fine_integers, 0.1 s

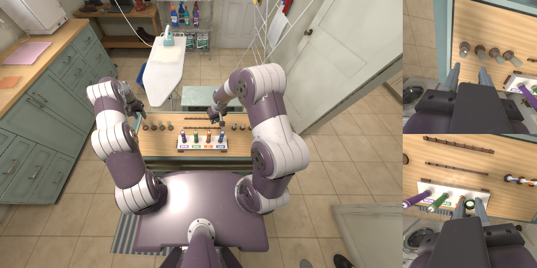R 468 -76 214, 13 5 -99, 34 -94 0, 25. L 533 392 165, -1 -1 -100, 0 -100 1, 46. Base. Head 0 60. Camera 10 2 858, 50 0 -87, 0 -100 0
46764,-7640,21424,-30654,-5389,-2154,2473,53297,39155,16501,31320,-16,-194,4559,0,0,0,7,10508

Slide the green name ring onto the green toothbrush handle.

44613,-3116,23150,-30224,-6791,-1990,1981,54167,41273,13215,31405,-3,-75,4559,5,-12,1,12,10507
